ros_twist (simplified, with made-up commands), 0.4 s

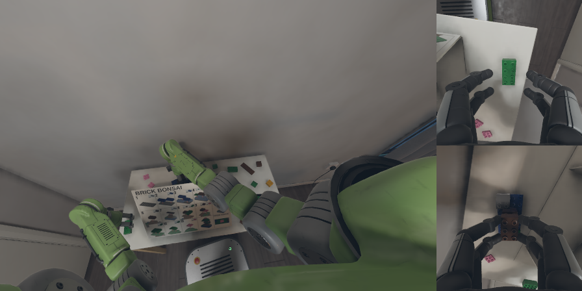R 531 64 99, 1 -1 -100, -97 -22 0, 25, tips 19 -19 147, 18 22 146, -18 20 146, -18 -21 146. L 369 385 67, 0 -1 -100, 5 100 -1, 57, tips 18 37 146, 18 -36 147, -18 -36 147, -18 36 146. Base. Camera 104 -19 907, 57 -17 -81, -29 -96 0

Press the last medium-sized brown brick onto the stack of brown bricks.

right_twist: {linear: {x: -0.001, y: -0.001, z: -0.002}, angular: {x: 0.00, y: 0.00, z: 0.00}}
right_gripper: {position: 0.010}
right_thumb: {thumb_x: 0.000, thumb_y: 0.000, thumb_z: 0.000}
right_index: {index_x: 0.000, index_y: 0.000, index_z: 0.000}
right_middle: {middle_x: 0.000, middle_y: 0.000, middle_z: 0.000}
right_ring: {ring_x: 0.000, ring_y: 0.000, ring_z: 0.000}
left_twist: {linear: {x: 0.000, y: -0.002, z: 0.000}, angular: {x: 0.00, y: 0.00, z: 0.00}}
left_gripper: {position: 0.057}
left_thumb: {thumb_x: 0.000, thumb_y: 0.000, thumb_z: 0.000}
left_index: {index_x: 0.000, index_y: 0.000, index_z: 0.000}
left_middle: {middle_x: 0.000, middle_y: 0.000, middle_z: 0.000}
left_ring: {ring_x: 0.000, ring_y: 0.000, ring_z: 0.000}
cmd_vel: {linear: {x: 0.000, y: 0.000}, angular: {z: 0.000}}
